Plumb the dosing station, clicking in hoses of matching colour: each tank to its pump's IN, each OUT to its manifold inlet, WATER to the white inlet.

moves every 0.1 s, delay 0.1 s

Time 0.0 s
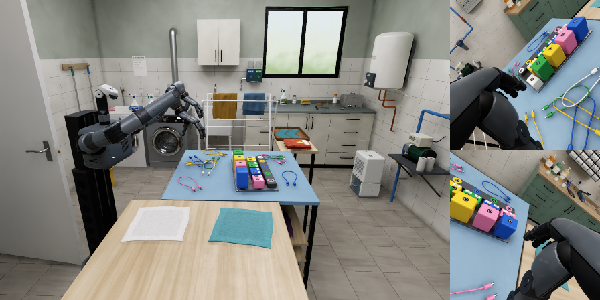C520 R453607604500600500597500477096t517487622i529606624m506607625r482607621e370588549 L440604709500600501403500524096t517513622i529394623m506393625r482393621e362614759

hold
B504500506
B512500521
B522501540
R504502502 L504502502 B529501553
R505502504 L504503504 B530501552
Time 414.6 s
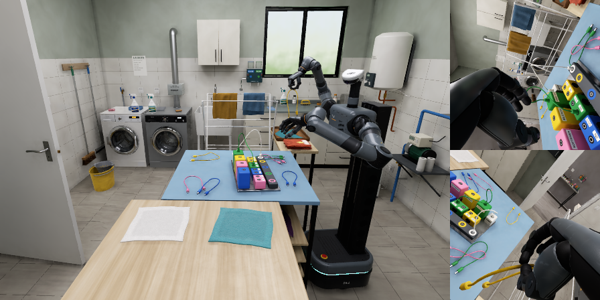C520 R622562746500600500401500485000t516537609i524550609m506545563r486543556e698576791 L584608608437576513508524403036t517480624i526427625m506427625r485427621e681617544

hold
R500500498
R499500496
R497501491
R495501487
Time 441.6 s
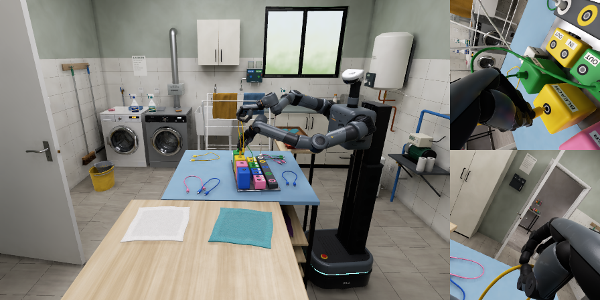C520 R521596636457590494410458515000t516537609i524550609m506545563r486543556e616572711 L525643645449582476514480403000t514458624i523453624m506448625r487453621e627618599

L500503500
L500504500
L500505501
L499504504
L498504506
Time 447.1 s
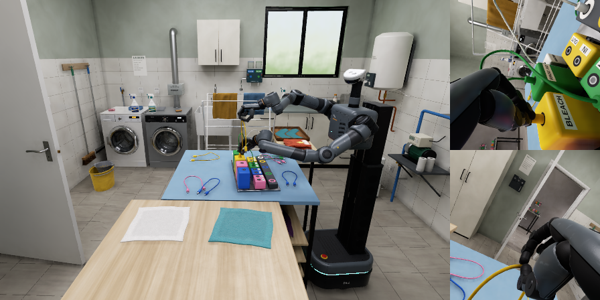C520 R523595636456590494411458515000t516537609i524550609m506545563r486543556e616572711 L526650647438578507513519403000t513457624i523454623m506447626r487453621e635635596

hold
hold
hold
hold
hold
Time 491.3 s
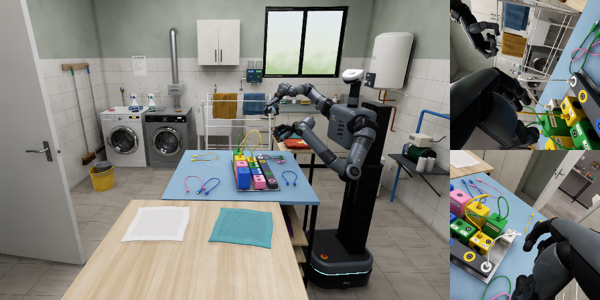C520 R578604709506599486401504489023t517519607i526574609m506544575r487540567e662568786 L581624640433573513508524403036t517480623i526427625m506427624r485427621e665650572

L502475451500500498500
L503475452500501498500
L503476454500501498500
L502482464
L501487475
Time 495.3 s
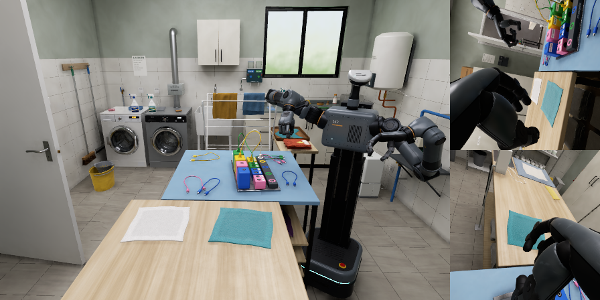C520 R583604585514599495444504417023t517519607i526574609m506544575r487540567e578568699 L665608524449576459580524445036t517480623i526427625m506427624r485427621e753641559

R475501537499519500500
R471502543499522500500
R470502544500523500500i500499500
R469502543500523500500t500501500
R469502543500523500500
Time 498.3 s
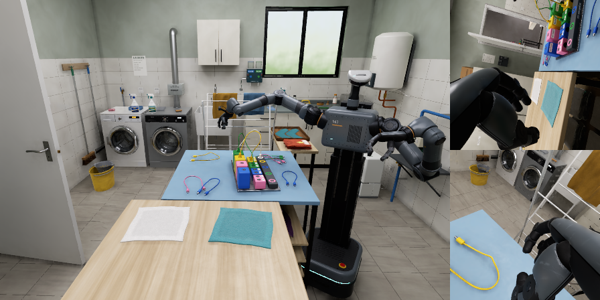C520 R490629713483598489471506596018t518523607i526570609m506544575r487540567e593573725 L665608524449576459580524445036t517480623i526427625m506427624r485427621e753641558

R494545519500502500500
R495548518
R495550518
R495549517
R496546516
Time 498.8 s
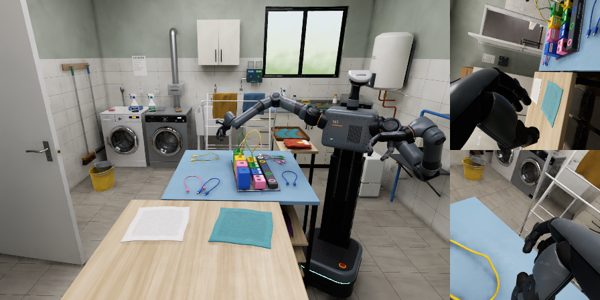C520 R487654724483598490474506597018t518523607i526570609m506544575r487540567e588576720 L665608524449576459580524445036t517480623i526427625m506427624r485427621e753641558

R497536512
R498524508
R499512504
hold
hold
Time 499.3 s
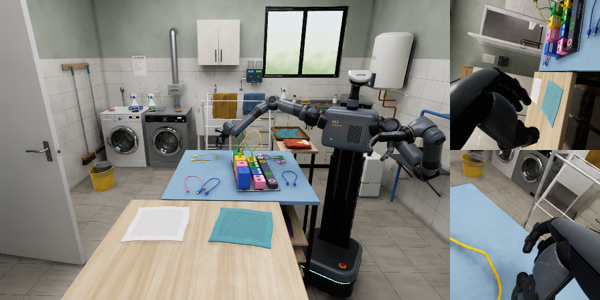C520 R485671730483598490474505596018t518523607i526570609m506544575r487540567e582580714 L665608524449576459580524445036t517480623i526427625m506427624r485427621e753641558

hold
hold
R500500500
R497506497500502500500
R490516492500506500500e482513477
R486523489500508500500
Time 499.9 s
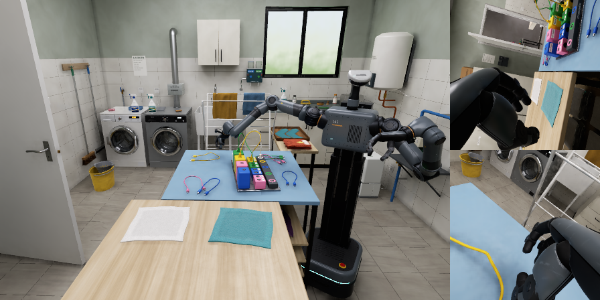C520 R484673729483598490477506597018t518523607i526570609m506544575r487540567e581581713 L665608524449576459580524445036t517480623i526427625m506427624r485427621e753641558

R485523489500506500500
R492523494501504500500
R497519498500502500500
R500516500500501500500
R501513500
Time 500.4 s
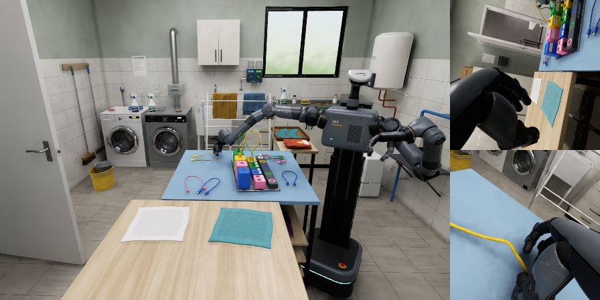C520 R479684725482598492485506599018t518523607i526570609m506544575r487540567e573592699 L665608524450576459580524445036t517480623i526427625m506427624r485427621e753641559

R500509499
R500504500
Ri500501502
Ri500501502
hold
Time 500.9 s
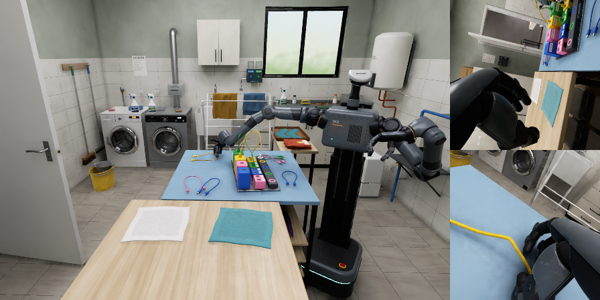C520 R479687726482598492485505599018t518523607i526569608m506544575r487540567e572595698 L666608524449576459580524445036t517480623i526427625m506427624r485427621e753641559

Rt500505500i500496501
hold
hold
Rt500502500i500496501
hold
Rt500502500i500496501
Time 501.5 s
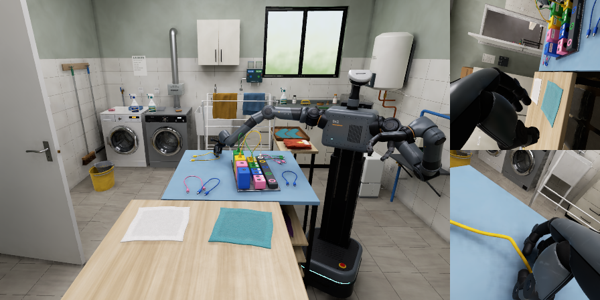C520 R479687726482598492485505599011t518528607i526565608m506544575r487540567e572595698 L665608524449576459580524445036t517480623i526427625m506427624r485427621e753641559

Rt500502500i500496501
Rt500503500i500496501
R500504498t500503500i500496500
Ri500496500
Rt500503501i500496501
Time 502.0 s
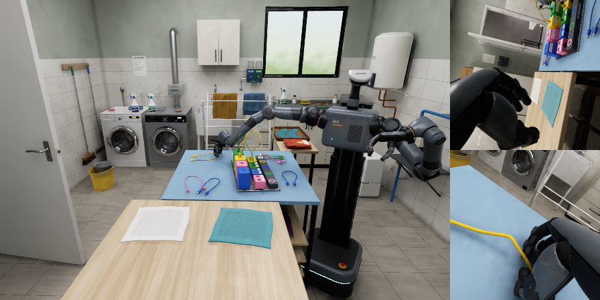C520 R479687726482598492485505599004t518531607i525559608m506544575r487540567e572595698 L666608524449576459580524445036t517480623i526427625m506427624r485427621e753641559

Ri500496501
Rt500503501i500496501
Rt499504500i499496500
Ri499496500
Rt500504500i500496500
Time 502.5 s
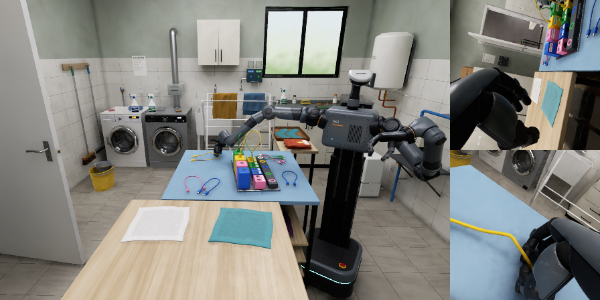C520 R479687725482598492485505599000t518535607i524553608m506544575r487540567e572595698 L666608524449576459580524445036t517480623i526427625m506427624r485427621e753641559

Ri500496500
Rt500504501
Ri500497499
Rt500502499m500500499r500500499
Rt501507497i499492495m500500497r500500497
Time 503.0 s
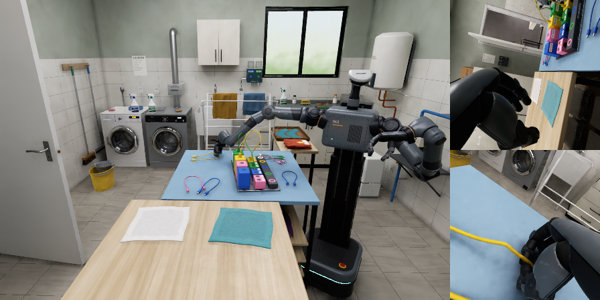C520 R479687726482598492485505599000t517538607i524550609m506544575r487540567e572595698 L666608524449576459580524445036t517480623i526427625m506427624r485427621e753641559

Rt502512494i499487491
R500501499t502514493i499487490m500500497r500500497
R501495499i499488491m500500497r500500497
R500488500t503513493i499487490m500500497r500500497
R500482501m500500497r500500497
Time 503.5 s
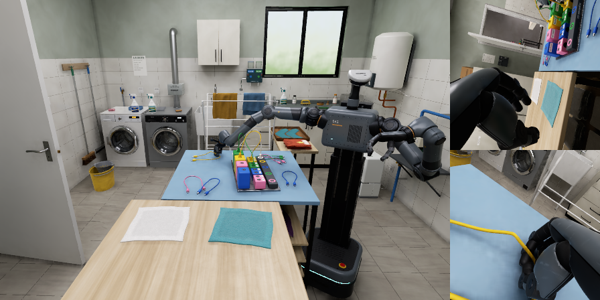C520 R479687725482598492485505599000t516540606i524547607m506544571r487540563e572594698 L665608524449576459580524445036t517480623i526427625m506427624r485427621e753641559

R500480499t504513494m500500497r500500497
R499479499500499501500t505513494m500500497
R497471498500499502500m500500497r500501497
R496459497501499503500m500500497
R495450496501498504500m500500497
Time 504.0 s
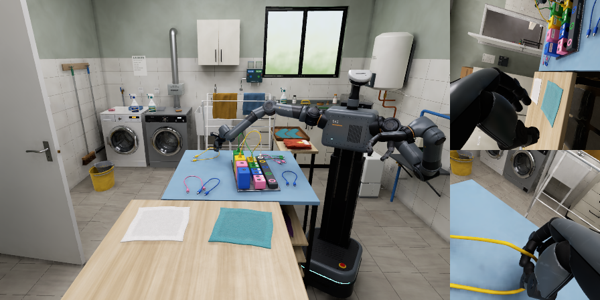C520 R478675725481598492484505599000t515541606i524546607m506544567r487541559e575587703 L665608524449576459580524445036t517480623i526427625m506427624r485427621e753641559

R495447496501498504500m500501498r500501499
R496452497501498503500
R496464498501498503500r500501499
R497478498
R498491499
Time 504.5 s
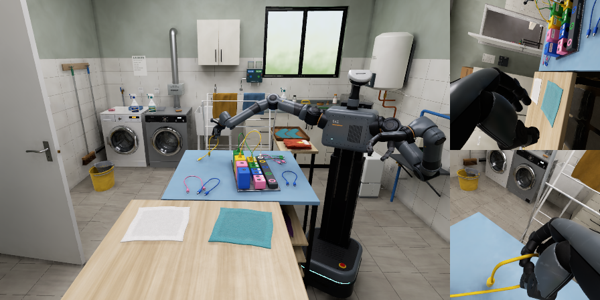C520 R476650723474596493481502598000t515541606i524546607m506545564r487542557e581578712 L665608524449576459580524445036t517480623i526427625m506427624r485427621e753641559

hold
hold
hold
hold
hold
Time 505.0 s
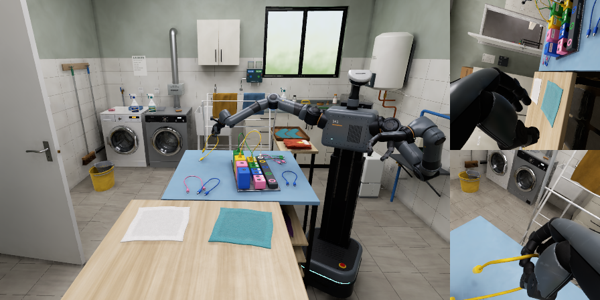C520 R475647723474596493480501598000t515541606i524546607m506545564r486542556e582578713 L665608524449576459580524445036t517480623i526427625m506427624r485427621e753641559

hold
hold
hold
hold
hold
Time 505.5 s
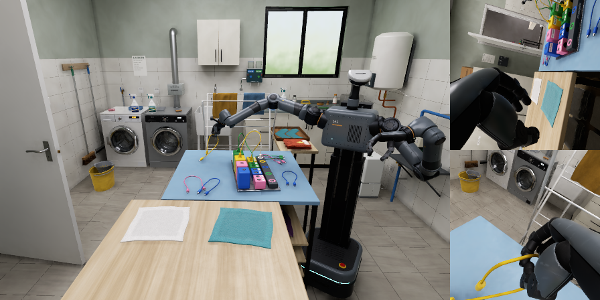C520 R475648723474596493480502598000t515541606i524546607m506545564r486542556e582578713 L665608524449576459580524445036t517480623i526427625m506427624r485427621e753641559

hold
R499498500
R499496499500500501500
R498492498
R497488498500499501500
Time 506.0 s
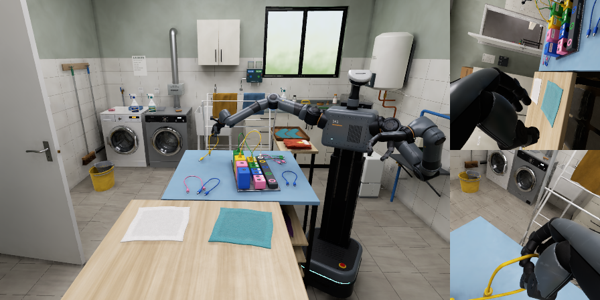C520 R475647723474596493480501598000t515541606i524546607m506545564r486542556e582578713 L665608524449576459580524445036t517480623i526427625m506427624r485427621e753641559

R496483498500499502500
R495480497501499503500
R494476496501499503500
R493473495501498503500
R493469495501498503500
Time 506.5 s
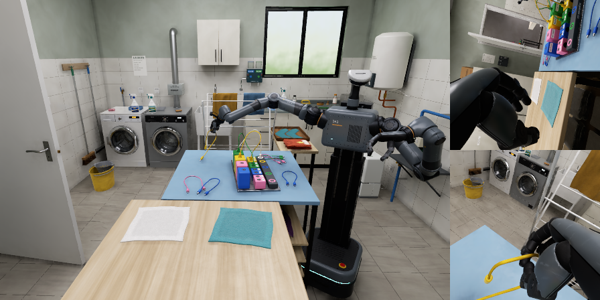C520 R472637721470595494479500598000t515541606i524546607m506545564r486542556e582577713 L665608524449576459580524445036t517480623i526427625m506427624r485427621e753641559

R494466495501498503500
R495462494501499503500
R495459493501499504500
R497458492501498504500
R499457493501499504500
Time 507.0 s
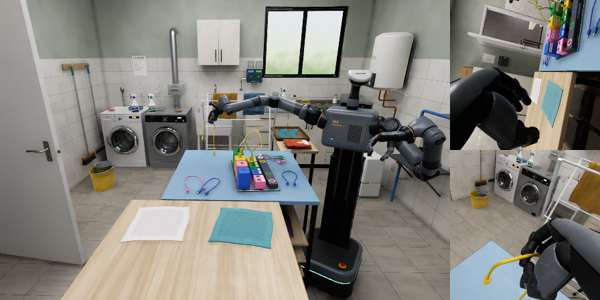C520 R469618718465593494476497597000t515541606i524546607m506545564r486542556e583575713 L665608524449576459580524445036t517480623i526427625m506427624r485427621e753641559

R501456493501499504500
R503456492501499504500
R505456492501500504500
R506456491501500504500
R507455491501500505500
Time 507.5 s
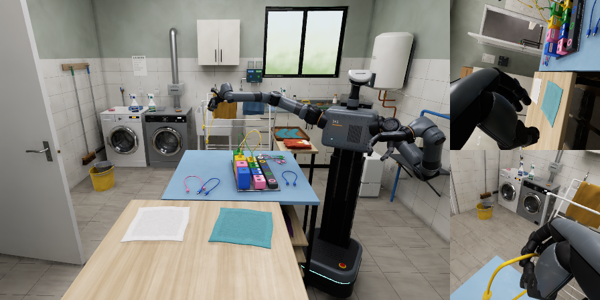C520 R469596714459591495474494596000t515541606i524546607m506545564r486542556e584574713 L665608524449576459580524445036t517480623i526427625m506427624r485427621e753641559

R509454490501500505500
R511454489502499505500
R512455487502498505500
R514458485502497504500
R516461483502497504500
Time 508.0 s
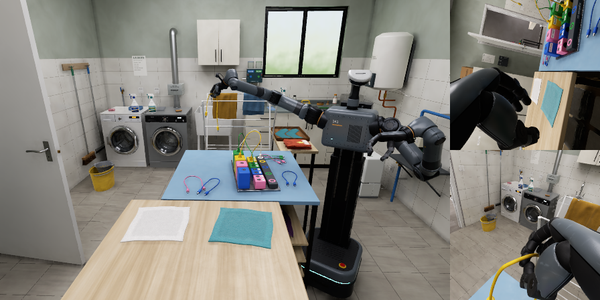C520 R474569708450587496474489596000t515541606i524546607m506545564r486542556e583572712 L665608524450576459580524445036t517480623i526427625m506427624r485427621e753641559

R518466481502495504500
R520470479502494504500
R523475476502493504500
R525479473502491503500
R528484471502489502500e504503509
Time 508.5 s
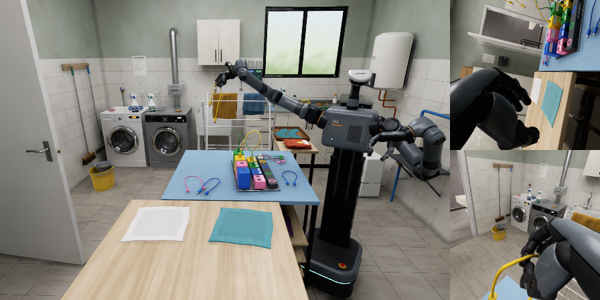C520 R485551697444583494465483592000t515541606i524546607m506545564r486542556e585570713 L665608524450576459580524445036t517480623i526427625m506427624r485427621e753641559

R530488468503488502500
R533491464503487501500
R534495463503486501500
R534497463503486501500
R535499462504485500500
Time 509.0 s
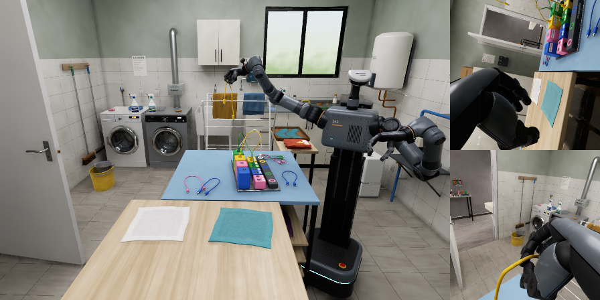C520 R501544679443581486447476581000t515541606i524546607m506545564r486542556e588572718 L665608524450576459580524445036t517480623i526427625m506427624r485427621e753641559

R535500461504485500500
R535500461503485500500
R535500461503485500500
R535500461504484500500
R535500461504484500500
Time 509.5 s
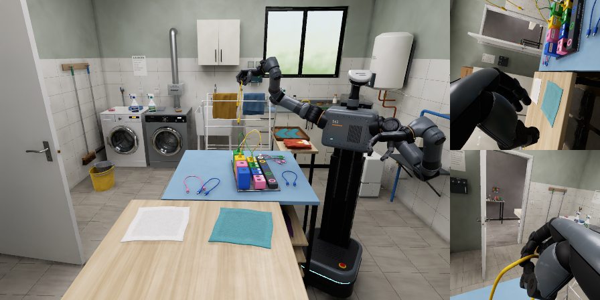C520 R521544658447581476427470562000t515541606i524546607m506545564r486542556e589573720 L665608524450576459580524445036t517480623i526427625m506427624r485427621e753641558

R535499461503485500500
R535499461503485501500
R535500461504485501500
R535500461504485500500
R535500461503484500500
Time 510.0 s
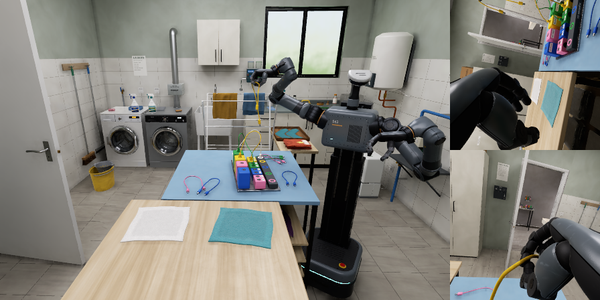C520 R541544637453582468414465536000t515541606i524546607m506545564r486542556e587570716 L665608524450576459580524445036t517480623i526427625m506427624r485427621e753641559

R535499461503484501500
R535499461504485501500
R535499461504485500500e494487481
R534500461503485500500
R534499463503485501500
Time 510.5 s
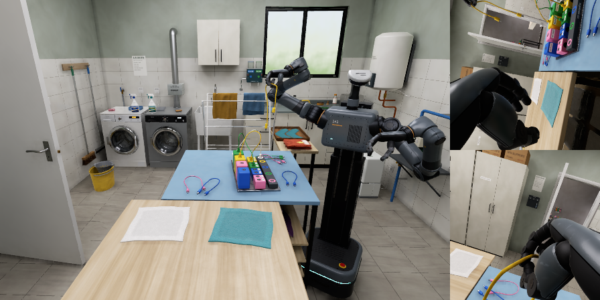C520 R561544615462585462408462507000t515541606i524546607m506545564r486542556e583564706 L665608524450576459580524445036t517480623i526427625m506427624r485427621e753641559

R532500465503486501500
R528499468502487500500
R525500471502488500500
R522500475502490501500e500490484
R519499479502492501500e501491486
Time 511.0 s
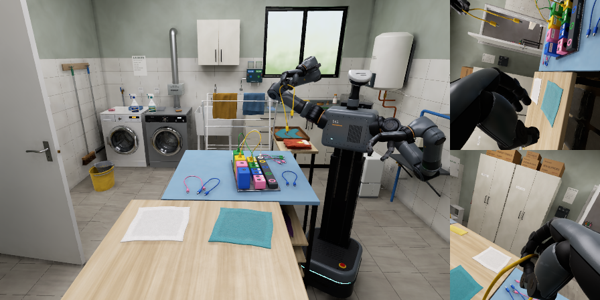C520 R578544596471586458410461482000t515541606i524546607m506545564r486542556e581558695 L665608524450576459580524445036t517480623i526427625m506427624r485427621e753641559

R517499483501493500500e501493488
R514500486501494500500
R509499489501495500500
R506500492501497500500
R503500496
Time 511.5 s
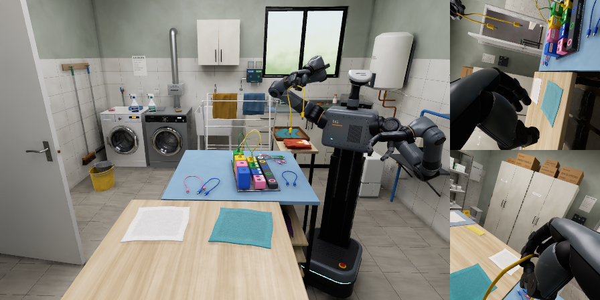C520 R587544587476587458413461470000t515541606i524546607m506545564r486542556e582555688 L665608524449576459580524445036t517480623i526427625m506427624r485427621e753641559

hold
hold
hold
R500500501
hold
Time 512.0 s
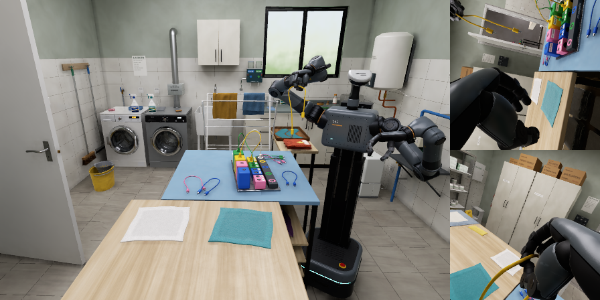C520 R588544586476587458413461469000t515541606i524546607m506545564r486542556e582554687 L665608524449576459580524445036t517480623i526427625m506427624r485427621e753641559

hold
hold
hold
hold
B499500494
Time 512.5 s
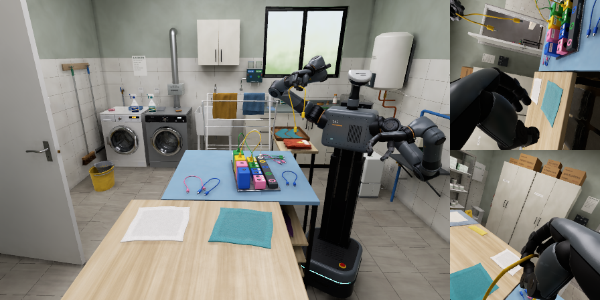C520 R588544586476587458413461469000t515541606i524546607m506545564r486542556e582554687 L665608524449576459580524445036t517480623i526427625m506427624r485427621e753641559

B496500481
B493500462
R499499504 L499499503 B490500446
L498498504 B488501436
L498499503 B487501432
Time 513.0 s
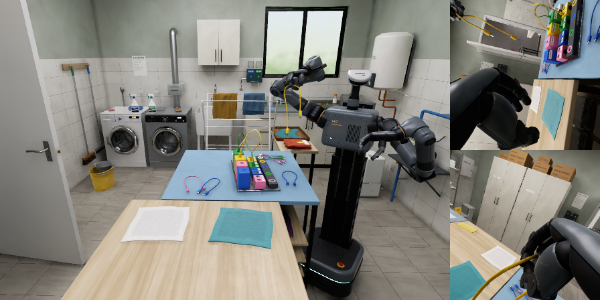C520 R583544599472588461411461477000t515542606i524546607m506545564r486542556e586554700 L654608529446576464575524438036t517480623i526427625m506427624r485427621e745641556

B488501434
L501500499 B489501441
B491501452
B493500467
B497500484
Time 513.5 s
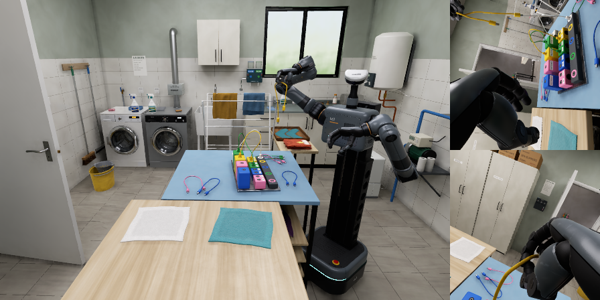C520 R575544631464587467408461497000t515542606i524546607m506545564r486542556e602554730 L630608548439576477560524423036t517480623i526427625m506427624r485427621e723641553

R500500497 L501500498
R500500496 L501501497 B500500500
B499500498
B499500495
B499500492
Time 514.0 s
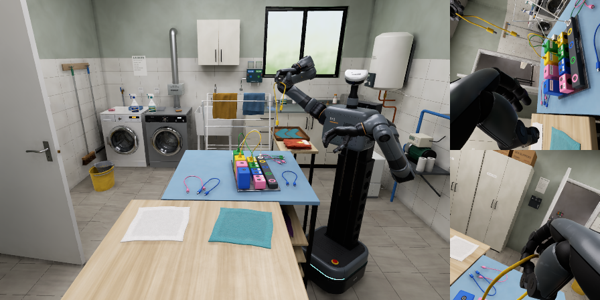C520 R575544637463588469408461501000t515542606i524546607m506545564r486542556e605554734 L625608551438576480556524421036t517480623i526427625m506427624r485427621e720641553

B498500490
B498500488
B498500488
B498500487
B497500486
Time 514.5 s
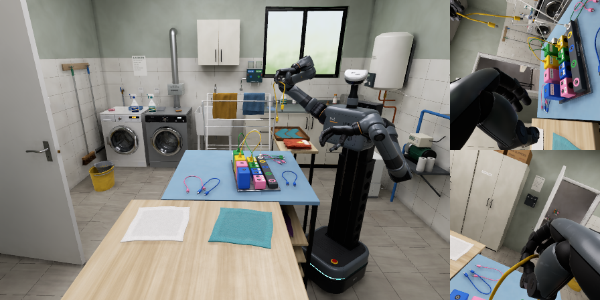C520 R574544643462587470408461505000t515542606i524546607m506545564r486542556e608554738 L622608555438576482553524419036t517480623i526427625m506427624r485427621e717641553

B497500485
B497500484
B497500484
B497500483
B497500483
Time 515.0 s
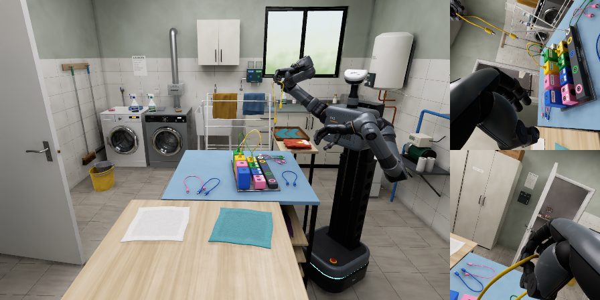C520 R574544651460587473408461510000t515542606i524546607m506545564r486542556e613554744 L617608561437576485548524416036t517480623i526427625m506427624r485427621e711641554

B496500483
B496500483
B497500483
B497500482
B497500483
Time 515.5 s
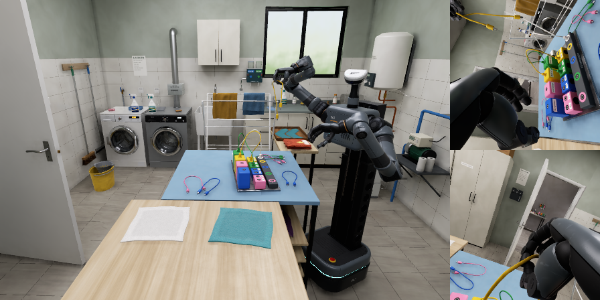C520 R575544661458587475409461516000t515542606i524546607m506545564r486542556e620554751 L612608568436576490543524413036t517480623i526427625m506427624r485427621e705641554

B497500484
B497500485
B497500486
B497500487
B498500488
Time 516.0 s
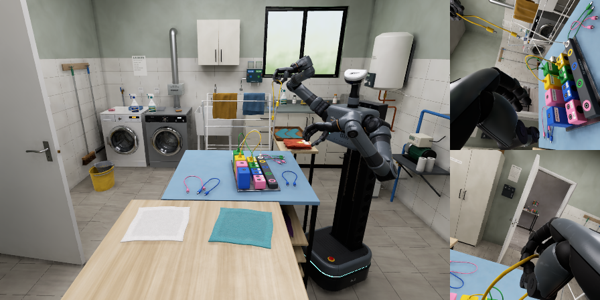C520 R576544669457587478410461521000t515542606i524546607m506545564r486542556e626554757 L607608574435576493538524411036t517480623i526427625m506427624r485427621e700641556

B498500489
B498500490
B498500492
B499500494
B499500496
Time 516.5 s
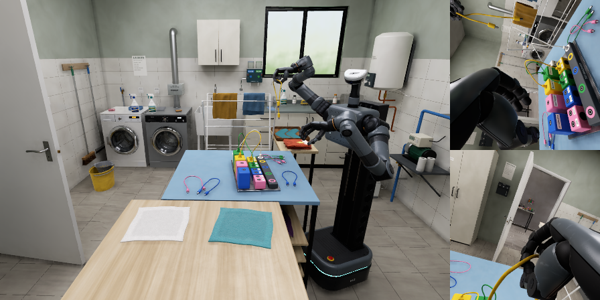C520 R577544675456587480411461525000t515542606i524546607m506545564r486542556e631554761 L604608580435576496534524409036t517480623i526427625m506427624r485427621e696641557

B500500497
hold
R500500500
hold
B499500499
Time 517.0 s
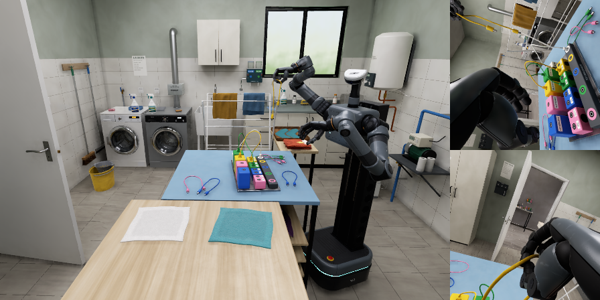C520 R577544677456587480412461526000t515542606i524546607m506545564r486542556e632554762 L603608581435576497533524409036t517480623i526427625m506427624r485427621e695641557

B499500498
B499500497
B499500497
L500500500 B499500496
B500500495
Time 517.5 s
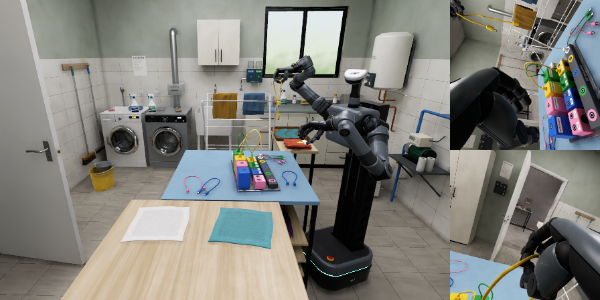C520 R578544678456587480412461526000t515542606i524546607m506545564r486542556e633554762 L603608582435576497532524408036t517480623i526427625m506427624r485427621e695641557

B500500495
B499500494
B498500494
B499500493
B499500494
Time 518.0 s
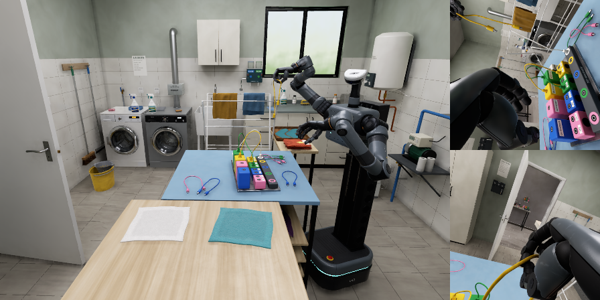C520 R578544680455588481412461528000t515542606i524546607m506545564r486542556e635554764 L602608584435576498530524408036t517480623i526427625m506427624r485427621e693641558

B499500493
B498500493
B498500492
B498500492
B499500492
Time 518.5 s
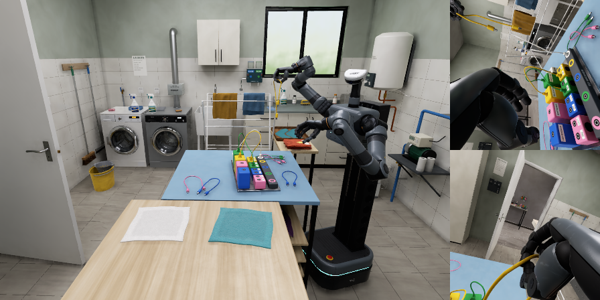C520 R579544684455588482413461531000t515542606i524546607m506545564r486542556e638554766 L600608587435576500528524407036t517480623i526427625m506427624r485427621e691641558

B499500491
B498500491
B498500491
B498500491
B498500491
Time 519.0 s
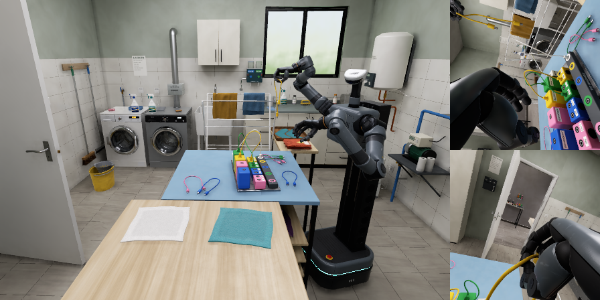C520 R580544689454588484414461533000t515542606i524546607m506545564r486542556e642554769 L598608591435576502525524406036t517480623i526427625m506427624r485427621e688641559

B498500491
B499500491
B499500491
B498500492
B498500492
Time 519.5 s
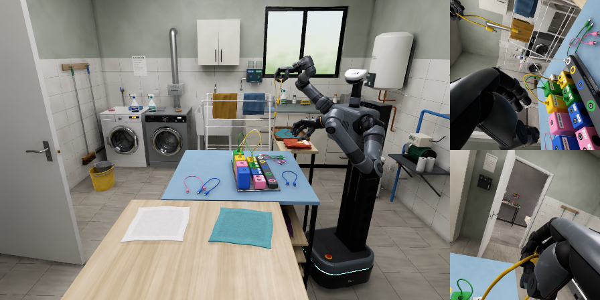C520 R582544694454587485415461536000t515542606i524546607m506545564r486542556e646554772 L596608595435576505522524405036t517480623i526427625m506427624r485427621e685641561

B499500492
B499500491
B498500492
B498500492
B499500493
